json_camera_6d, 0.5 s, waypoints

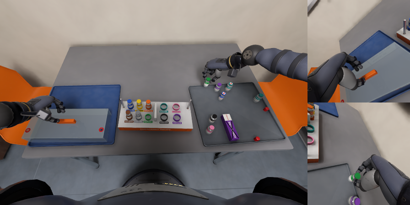R 274 -118 716, 0 53 85, -75 -56 35, 5, tips 15 31 124, 16 60 125, 7 44 67, -10 40 60, -21 39 54. L -382 50 572, 0 53 85, 1 85 -53, 26, tips 15 -26 124, 24 -67 125, 7 -67 126, -10 -40 66, -21 -39 60. Base. Head -1 58. Camera 1376, 0 -53 -85
{"right": {"position": [0.274, -0.118, 0.716], "rotation": [-0.662, 0.638, -0.394, -0.750, -0.562, 0.350], "gripper": 0.005, "thumb": [0.015, 0.031, 0.124], "index": [0.016, 0.060, 0.125], "middle": [0.007, 0.044, 0.067], "ring": [-0.010, 0.040, 0.060], "little": [-0.021, 0.039, 0.054]}, "left": {"position": [-0.382, 0.050, 0.572], "rotation": [1.000, -0.006, 0.004, 0.007, 0.846, -0.533], "gripper": 0.026, "thumb": [0.015, -0.026, 0.124], "index": [0.024, -0.067, 0.125], "middle": [0.007, -0.067, 0.126], "ring": [-0.010, -0.040, 0.066], "little": [-0.021, -0.039, 0.060]}, "base": [0.000, 0.000, 0.000], "head": [-0.009, 1.008]}

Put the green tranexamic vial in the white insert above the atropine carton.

{"right": {"position": [0.186, -0.103, 0.640], "rotation": [-0.696, 0.608, -0.381, -0.718, -0.596, 0.360], "gripper": 0.000, "thumb": [0.016, 0.042, 0.121], "index": [0.018, 0.049, 0.122], "middle": [0.007, 0.044, 0.063], "ring": [-0.010, 0.041, 0.057], "little": [-0.021, 0.040, 0.052]}, "left": {"position": [-0.382, 0.051, 0.572], "rotation": [1.000, -0.007, 0.003, 0.007, 0.846, -0.533], "gripper": 0.026, "thumb": [0.015, -0.026, 0.125], "index": [0.024, -0.067, 0.125], "middle": [0.007, -0.067, 0.126], "ring": [-0.010, -0.040, 0.066], "little": [-0.021, -0.039, 0.060]}, "base": [0.000, 0.000, 0.000], "head": [-0.011, 1.008]}
